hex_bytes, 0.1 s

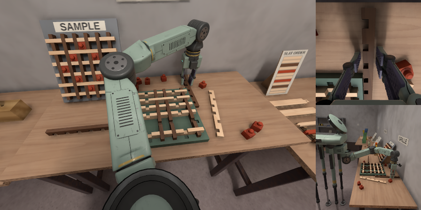R 159 392 547, 0 100 0, 99 0 12, 34. Base. Head -7 47. Camera 415, 0 73 68, 100 0 0

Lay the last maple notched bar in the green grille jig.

8008007BF800800800B76800800800800800
